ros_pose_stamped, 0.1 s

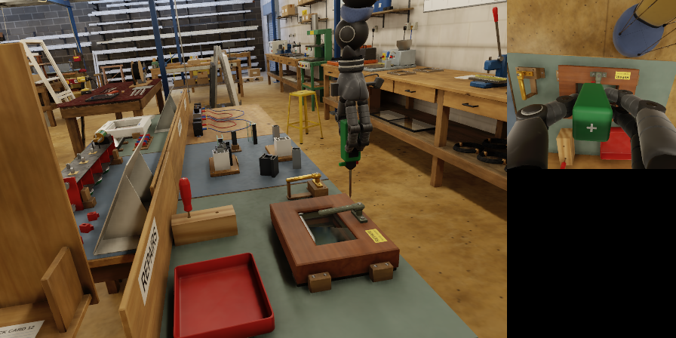R 584 -322 218, 0 -2 -100, -34 94 -2, 35, tips 0 -28 176, 15 30 178, -15 30 178. Base. Camera 615 600 494, 23 -91 -35, -97 -21 -9
pose: {position: {x: 0.5844, y: -0.3220, z: 0.2181}, orientation: {x: -0.175, y: 0.985, z: -0.010, w: 0.001}}
gripper: {position: 0.0355}
thumb: {thumb_x: 0.0000, thumb_y: -0.0283, thumb_z: 0.1757}
index: {index_x: 0.0152, index_y: 0.0297, index_z: 0.1776}
middle: {middle_x: -0.0152, middle_y: 0.0297, middle_z: 0.1776}
base: {forward: 0.0000, left: 0.0000, turn_left: 0.000}

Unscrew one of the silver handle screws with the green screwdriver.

pose: {position: {x: 0.5846, y: -0.3218, z: 0.2186}, orientation: {x: -0.175, y: 0.985, z: -0.010, w: 0.001}}
gripper: {position: 0.0207}
thumb: {thumb_x: 0.0000, thumb_y: 0.0013, thumb_z: 0.1630}
index: {index_x: 0.0152, index_y: 0.0047, index_z: 0.1695}
middle: {middle_x: -0.0152, middle_y: 0.0047, middle_z: 0.1695}
base: {forward: 0.0001, left: 0.0002, turn_left: 0.000}
